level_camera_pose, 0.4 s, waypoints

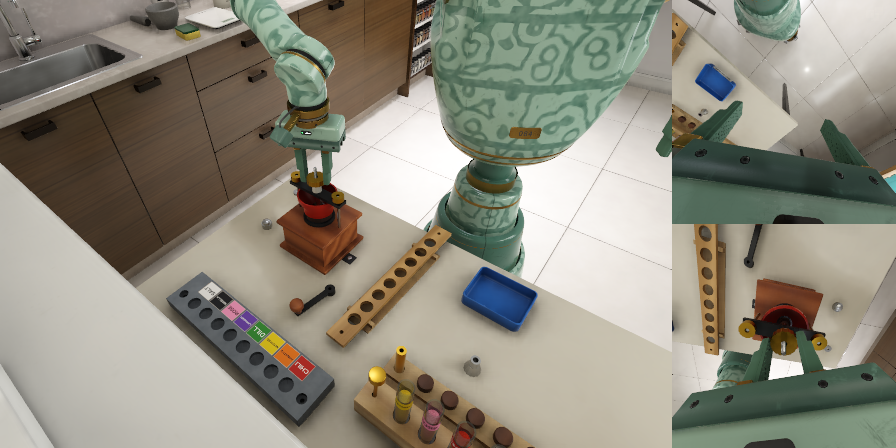R -57 470 618, 1 100 -1, -97 1 26, 34. L 519 347 491, 1 100 0, 99 -1 -13, 110. Base. Camera 654, -3 70 72, 100 4 0
R486617405501600499403501526034 L630587373501600500599499487110 B500500500

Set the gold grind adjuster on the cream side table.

R486617405501600500406501466000
